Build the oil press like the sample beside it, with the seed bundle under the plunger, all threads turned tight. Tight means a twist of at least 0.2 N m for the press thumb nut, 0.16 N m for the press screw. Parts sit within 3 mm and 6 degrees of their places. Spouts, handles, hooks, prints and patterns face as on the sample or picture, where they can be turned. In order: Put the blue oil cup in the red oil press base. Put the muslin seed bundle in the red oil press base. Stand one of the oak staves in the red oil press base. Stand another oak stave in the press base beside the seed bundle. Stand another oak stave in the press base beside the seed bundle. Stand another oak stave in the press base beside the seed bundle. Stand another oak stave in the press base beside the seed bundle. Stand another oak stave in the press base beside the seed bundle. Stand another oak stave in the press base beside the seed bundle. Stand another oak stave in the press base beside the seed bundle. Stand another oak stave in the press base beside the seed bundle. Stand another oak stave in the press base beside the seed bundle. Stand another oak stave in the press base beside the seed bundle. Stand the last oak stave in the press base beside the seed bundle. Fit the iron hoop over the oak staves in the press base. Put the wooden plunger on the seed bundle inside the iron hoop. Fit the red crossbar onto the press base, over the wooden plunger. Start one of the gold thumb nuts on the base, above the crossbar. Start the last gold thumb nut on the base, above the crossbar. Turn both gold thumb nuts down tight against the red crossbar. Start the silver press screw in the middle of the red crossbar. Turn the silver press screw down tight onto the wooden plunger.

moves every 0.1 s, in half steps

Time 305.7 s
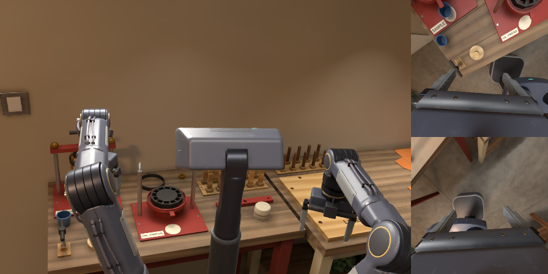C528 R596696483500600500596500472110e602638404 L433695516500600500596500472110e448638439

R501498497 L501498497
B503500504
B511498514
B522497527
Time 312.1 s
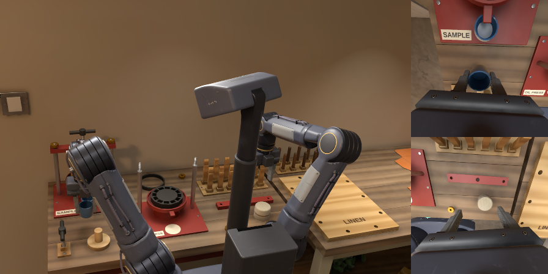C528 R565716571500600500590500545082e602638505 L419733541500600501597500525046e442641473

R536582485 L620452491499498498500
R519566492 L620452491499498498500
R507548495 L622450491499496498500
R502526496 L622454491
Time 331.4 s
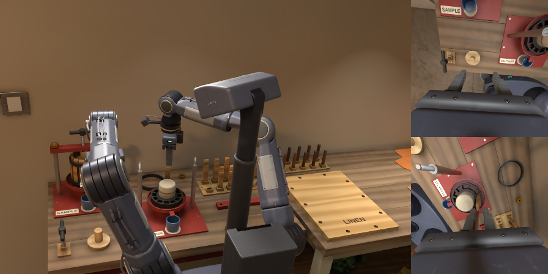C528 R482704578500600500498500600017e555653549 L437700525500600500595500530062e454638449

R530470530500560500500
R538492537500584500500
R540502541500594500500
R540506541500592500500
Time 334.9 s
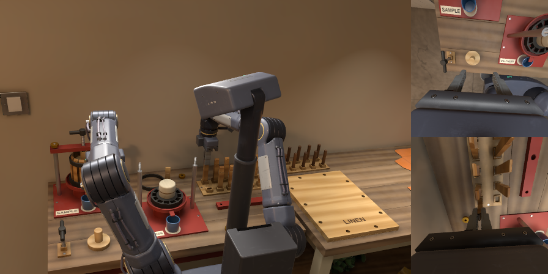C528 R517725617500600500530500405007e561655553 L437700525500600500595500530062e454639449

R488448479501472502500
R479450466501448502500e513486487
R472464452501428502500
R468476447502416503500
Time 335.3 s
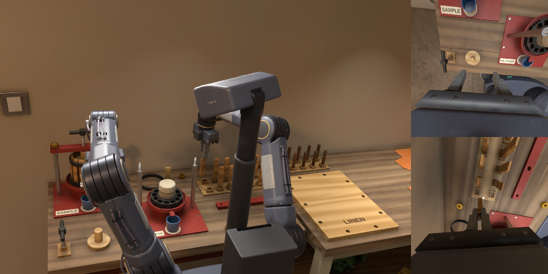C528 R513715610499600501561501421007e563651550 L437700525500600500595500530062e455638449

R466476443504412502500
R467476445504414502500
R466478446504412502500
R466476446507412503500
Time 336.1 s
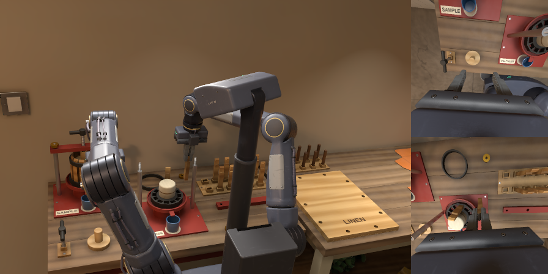C528 R497705587493600504591505540007e568646543 L437700525500600500595500530062e454638449

R467476445507412500500e503500501
R468484449507420500500
R472498456507436500500
R479514466506456501500
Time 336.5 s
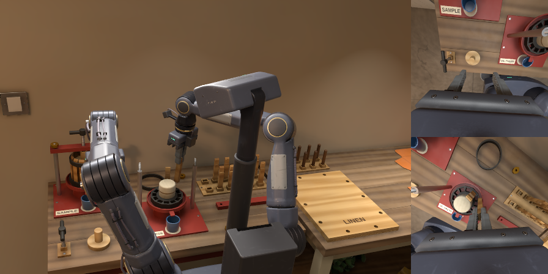C528 R490702576491599505554501584007e567646543 L437700525500600500595500530062e454638449

R489530483
R498530497
R500514500500500500500
hold
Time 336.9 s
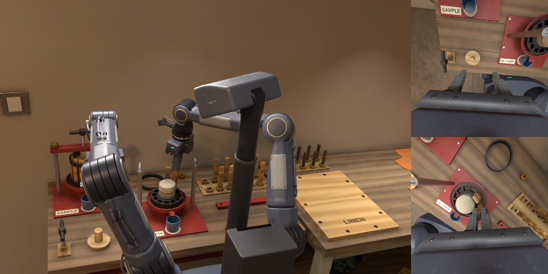C528 R488708574490599505546500589007e567646543 L437700526500600500595500530062e454638449

hold
hold
R502504499
R503508498501500502500
R505506497
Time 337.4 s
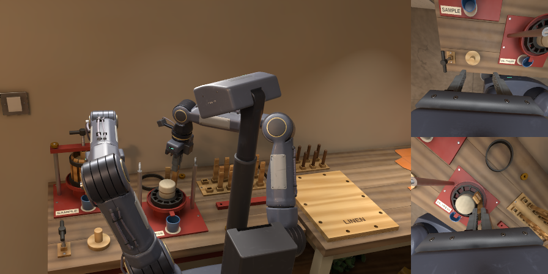C528 R488708574490599505546500589007e567646543 L437700525500600500595500530062e454638449

R508502497
R508500497
R507500495
R503504498498500494500
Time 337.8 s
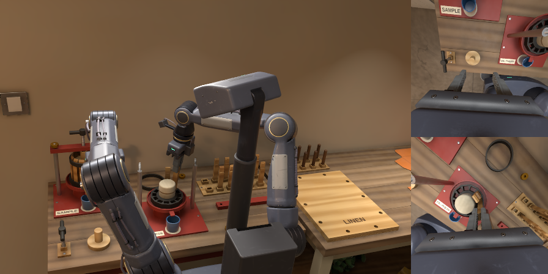C528 R489709574489599506546500589007e569646543 L437700525500600500595500530062e454638449

R498508501495500489500
R492512503494500487500
R492516503495500489500
R492514503495500493500
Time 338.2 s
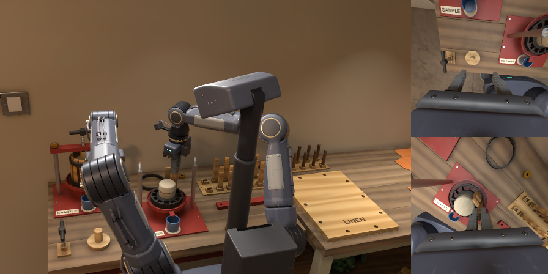C528 R487712575497600502546500589007e562648546 L437700525500600500595500530062e454638449

R495512503497500495500
R498508501
hold
hold
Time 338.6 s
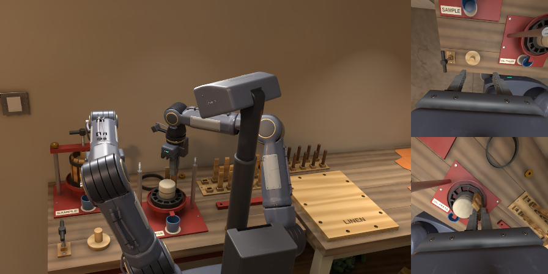C528 R487713575500600500546500589007e560650547 L437700525500600500596500530062e454638449

R500500500500500500510
hold
hold
hold
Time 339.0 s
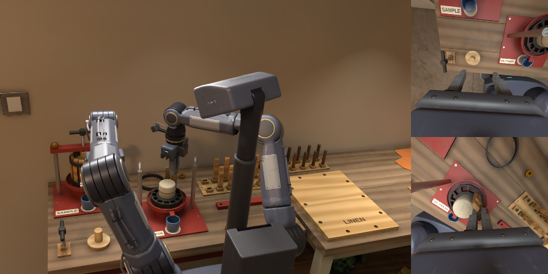C528 R487713575500600500546500589015e559650547 L437700525500600500595500530062e454638449

hold
hold
R502488496
R502472496
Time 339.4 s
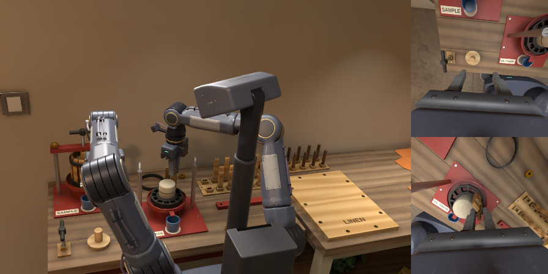C528 R487713575500600500546500589017e560650547 L437700525500600500595500530062e454638449

R504450499
R511432505
R531430520500490500507
R560442539500472500500
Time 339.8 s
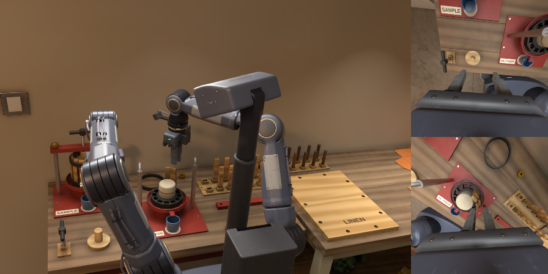C528 R489700577500600500543500590017e561648545 L437700525500600500595500530062e454638449

R583468555500460500500
R595498561500454500500
R595526561500454500500
R594540559500452500500e562512516
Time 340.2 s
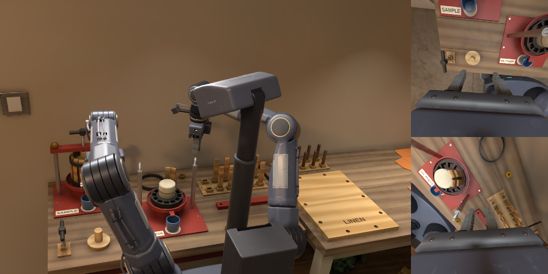C528 R508699590499600500513500599024e573648547 L437700525500600500595500530062e454638449

R591548559502452499500
R590550557502452499500
R580552550500458500500
R560554539500468500500
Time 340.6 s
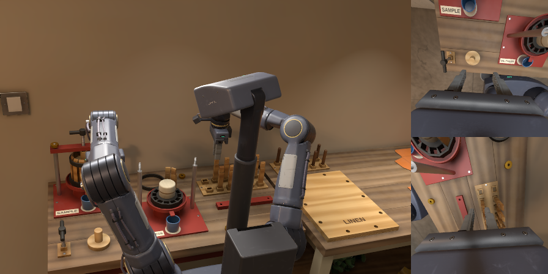C528 R525708601500600500481500598024e585651549 L437700525500600500595500530062e454638449

R536558524502480499500
R517560510
R507556503
R502548499
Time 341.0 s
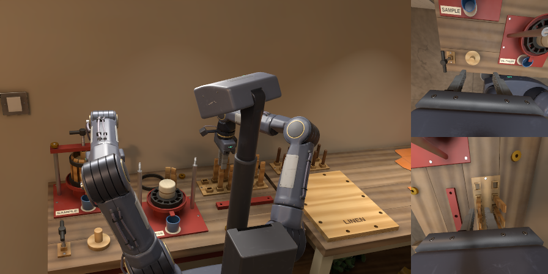C528 R532723606500600500470500595024e588654552 L437700525500600500595500530062e454638449

R501530497
R501512497
hold
hold
R502498499500500500476
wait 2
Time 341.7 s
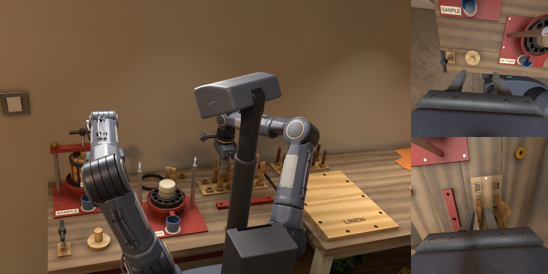C528 R532727606500600500470500595024e588654552 L437700525500600500595500530062e454638449

hold
hold
hold
hold
hold
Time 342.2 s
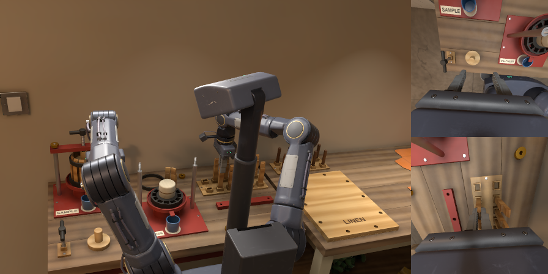C528 R532727606500600500470500595007e588654552 L437700525500600500595500530062e454638449

R501488497
R501470497
R491452494500512500500
R478438486500532500500
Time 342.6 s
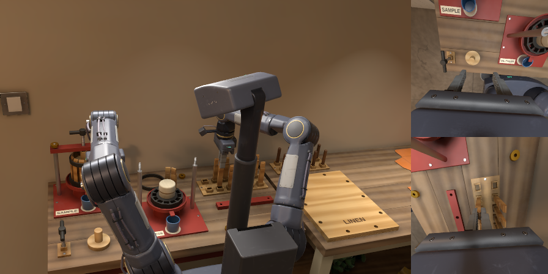C528 R531719605500600500477500597007e587653551 L437700525500600500595500530062e454638449

R463436477502556499500
R449442472503576498500
R441448467503588498500
R442450465502590499500
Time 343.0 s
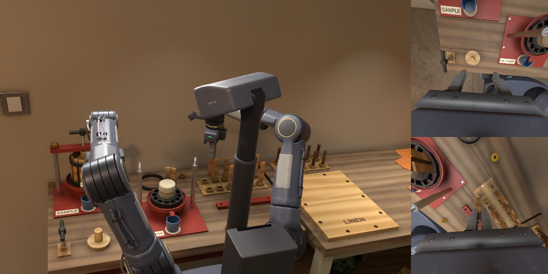C528 R519707599502600502534498594007e579649548 L437700525500600500595500530062e454638449

R442450465502590499500
R443450466504590499500e452496494
R440450466506592498500e448496492
R443450466504590499500
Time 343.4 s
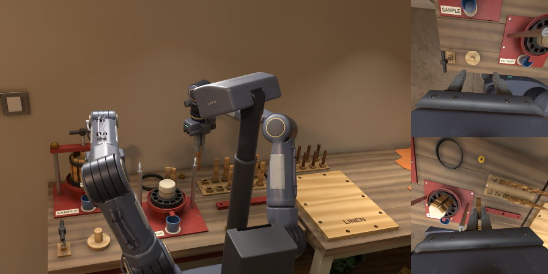C528 R508698593504600503580495560007e568648545 L437700525500600500595500530062e454639449

R440450466506592501500
R443452466507590500500
R440452466507592500500
R437458465508592502500
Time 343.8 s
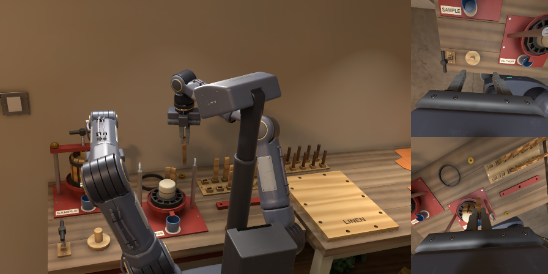C528 R493686585507600504599494486007e554648542 L437700525500600500595500530062e454638449

R435466462508592502500
R434474460508590502500
R432488461508586502500
R435508462509582503500
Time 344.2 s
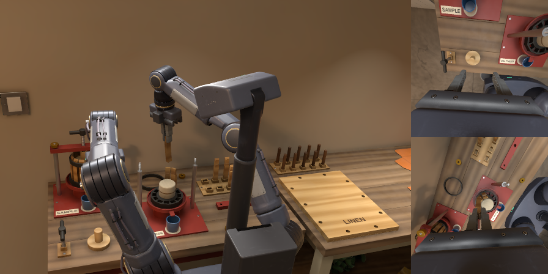C528 R478682577509599505570497429007e537652537 L437700525500600500595500530062e454638449

R450534469508560502500
R475562481504530502500
R497580492
R509584499e535486512
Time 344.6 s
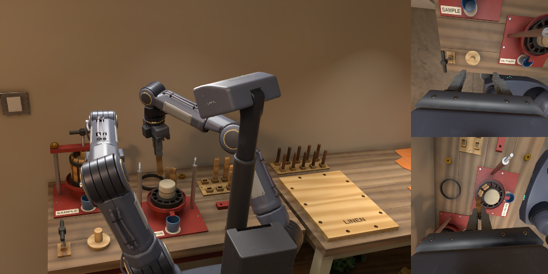C528 R473696574509599506554500416007e536652535 L437700525500600500596500530062e454638449

R509574499e526494514
R509558499500500500500
R506534498
R504514499
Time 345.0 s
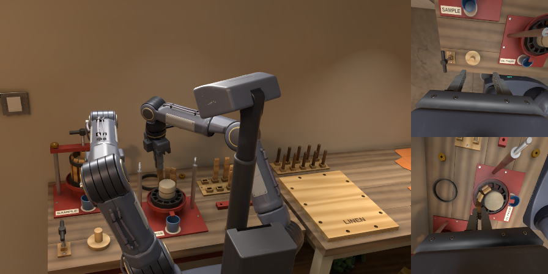C528 R474707574509599506554500416007e539651537 L437700525500600500595500530062e454638449

R504502499
hold
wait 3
R504498499
hold
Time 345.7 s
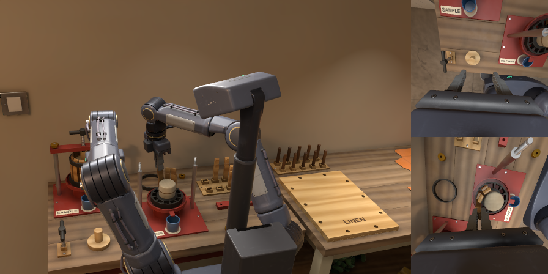C528 R474708574509599506554500416007e540651537 L437700525500600500595500530062e454638449

hold
hold
R502502499
R502508499499500503500
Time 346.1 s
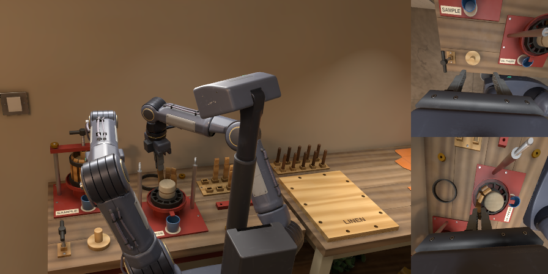C528 R474708574509599506554500416007e540651537 L437700525500600500595500530062e454638449

R501506497
R499502496
R497500495
R497500495
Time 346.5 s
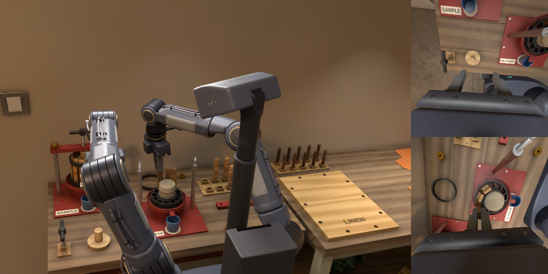C528 R474709573509599506554500416007e540651537 L437700525500600500595500530062e454638449

R502502499496500505500
R507506500495500511500
R512512504493500512500
R512514504494500509500
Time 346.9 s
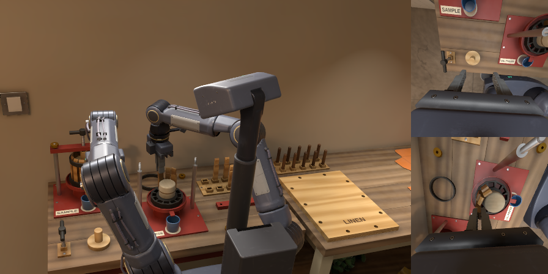C528 R475711574503600502554500416007e543650538 L437700525500600500595500530062e454638449

R511514505496500508500
R509512503496500505500
R508508502
R506502501500500500500
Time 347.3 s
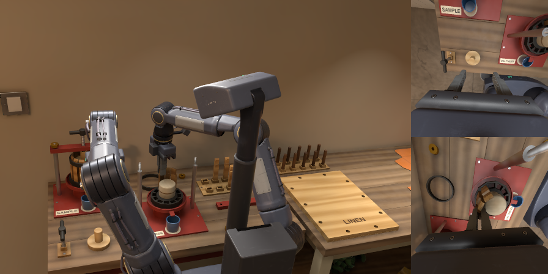C528 R476713575499600499554500416007e546649540 L437700525500600500595500530062e454638449

hold
hold
R503500501502500499510
hold
hold
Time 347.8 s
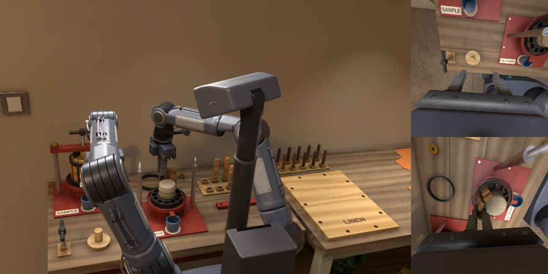C528 R476713575499600499554500416009e546649540 L437700525500600500595500530062e454638449

hold
R502494496
R503476498
R504456499
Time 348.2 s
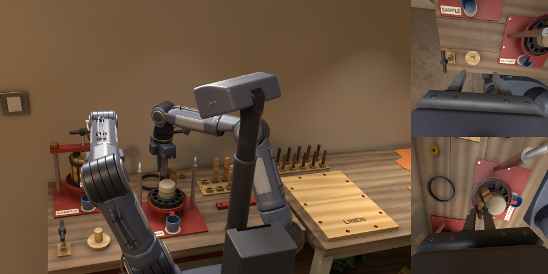C528 R476712575499600500554500416017e546649540 L437700525500600500596500530062e454638449

R507434503
R514422510500494500507
R530438523500468500500
R545464537500438500500
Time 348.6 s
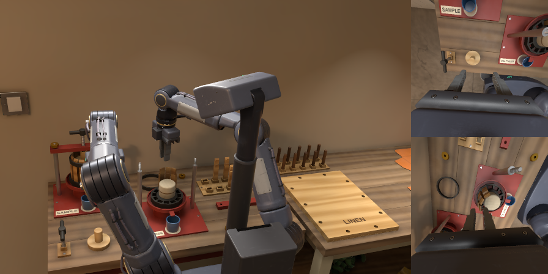C528 R479698577499600500562500421017e547649539 L437700525500600500595500530062e454638449

R556486547500418500500
R557504548500408500500
R557512548500404500500
R557514548501404502500
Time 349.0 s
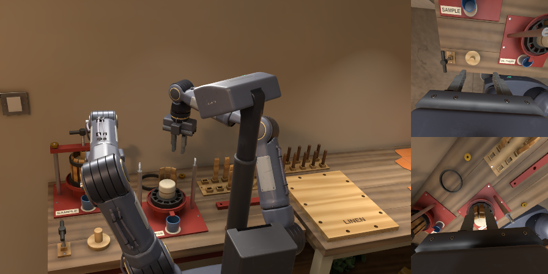C528 R491697588500600499597500476024e555649545 L437700525500600500595500530062e454638449

R556512547501404502500e542512529
R558512545502404499500e540514531
R556514547502406499500
R556514547500406500500
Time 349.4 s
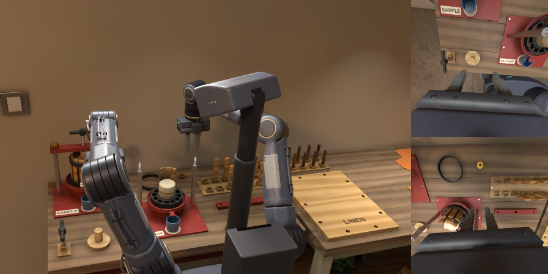C528 R503700598500600500589501545024e564652551 L437700525500600500596500530062e454638449

R557512548500402500500
R553512546500404500500
R553514546503406501500
R555514545503406501500
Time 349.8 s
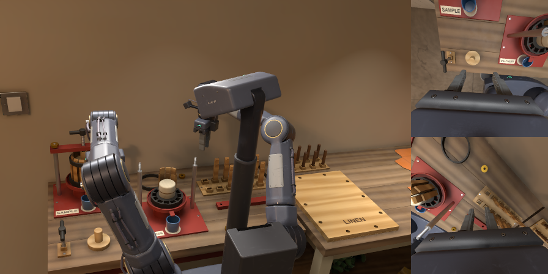C528 R513703608500600499545501589024e571655555 L437700525500600500595500530062e454638449

R555518545500404500500
R551528543500410500500
R540542533502436499500
R530554523502464499500
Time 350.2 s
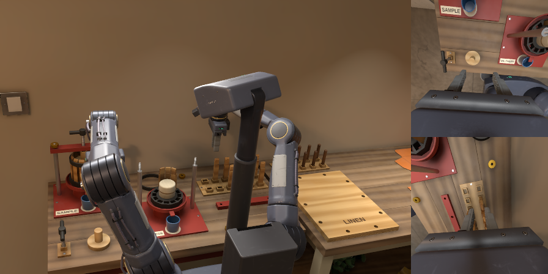C528 R524709618500600500480500598024e576660560 L437700526500600500595500530062e454638449

R518560512500486500500
R508562504e517518515
R502556499
R501546497
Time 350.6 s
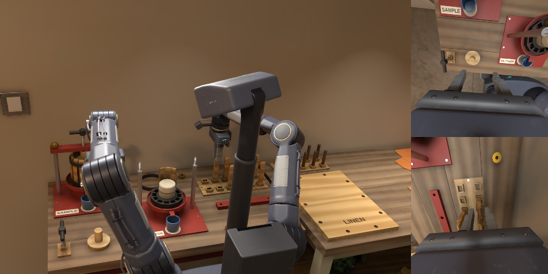C528 R527724621500600499470501595024e580663563 L437700526500600500595500530062e455638449

R502524499
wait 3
R501498497
R501498497500500500476
hold
hold
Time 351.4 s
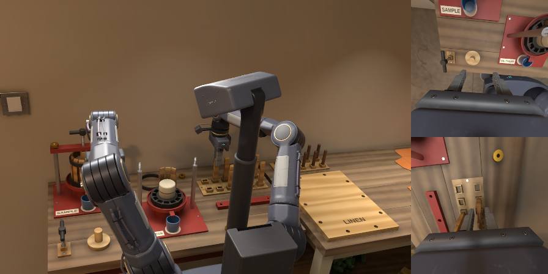C528 R527727620500600499470500595024e580664563 L437700525500600500595500530062e455638449

hold
hold
hold
R502488499
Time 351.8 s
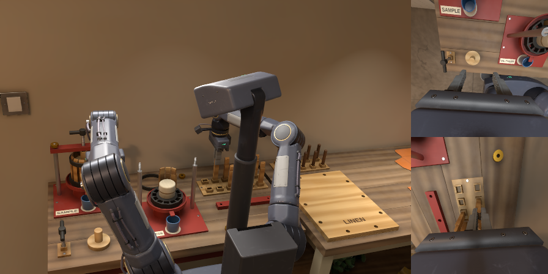C528 R527727620500600499470500595007e580664563 L437700525500600500595500530062e455638449

R502470499
R495448493502502499500
R488430486502508499500
R474426472502530499500
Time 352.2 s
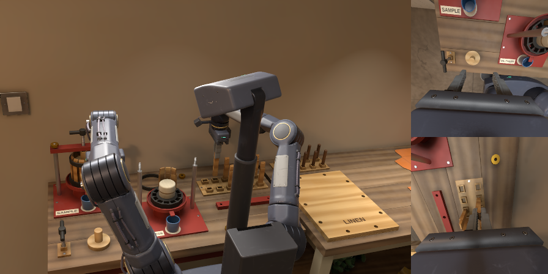C528 R526717619500600500473500596007e578661561 L437700525500600500595500530062e455638449

R454432454503562501500
R438436441504582499500
R432440435504588499500
R432444435506588501500
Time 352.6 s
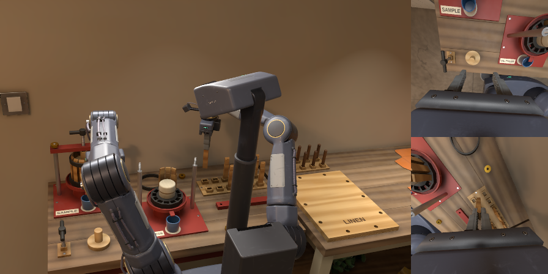C528 R514703608502600503527497596007e570654554 L437700525500600500595500530062e454638449

R430444434504590502500
R430442434504592502500
R430442434505592504500e445490472
R430446434507590503500e443494473
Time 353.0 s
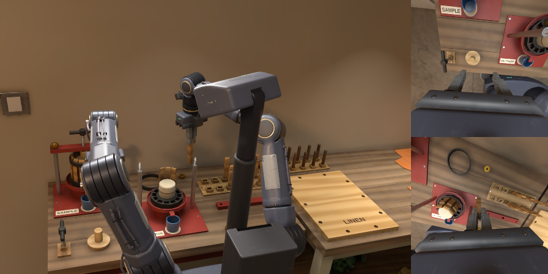C528 R498690594503600505581495558007e559650547 L437700525500600500595500530062e454638449

R429450432507592503500e435496469
R428458430508590504500e433500466
R426470427506590505500e431506463
R426488427507586507500
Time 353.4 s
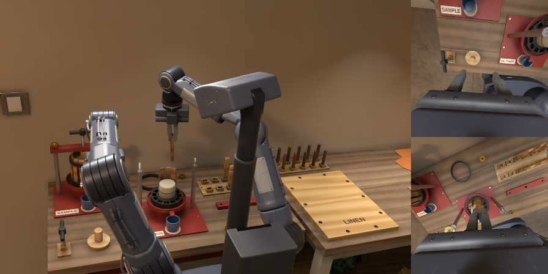C528 R482681579505600508600496494007e544650540 L437700525500600500595500530062e454638449

R432512435507578507500
R448538448505558504500
R475564474501528502500
R496580491
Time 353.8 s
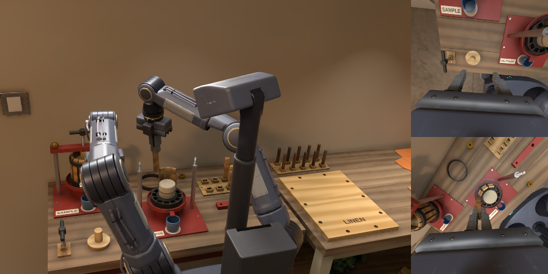C528 R470689568506599510589499454007e538650535 L437700525500600500595500530062e454638449

R507584500
R509572503
R507558503
R506534501
